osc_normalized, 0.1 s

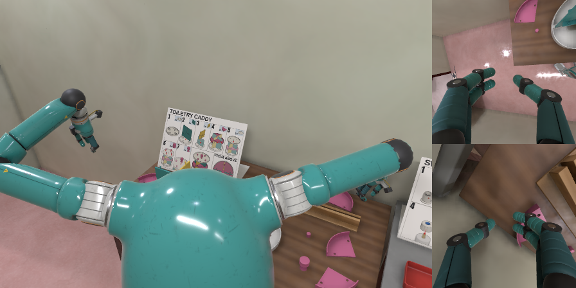R 393 -673 829, 18 -2 -98, -27 96 -7, 30, tips 0 -24 146, 12 23 146, -12 23 147. L 429 407 1099, 33 12 -94, -62 -72 -31, 30, tips 0 24 146, 12 -23 147, -12 -23 147. Base. Camera -600 -54 1753, 84 -1 -55, -3 -100 -3

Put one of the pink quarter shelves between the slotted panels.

[0.025, 0.031, -0.003, 0.000, 0.000, -0.035, 0.53, 0.000, 0.000, 0.000, 0.000, 0.000, 0.000, 0.000, 0.000, 0.000, 0.000, 0.000, 0.000, 0.000, 0.000, 0.000, 0.53, 0.000, 0.000, 0.000, 0.000, 0.000, 0.000, 0.000, 0.000, 0.000, 0.000, 0.000, 0.000]
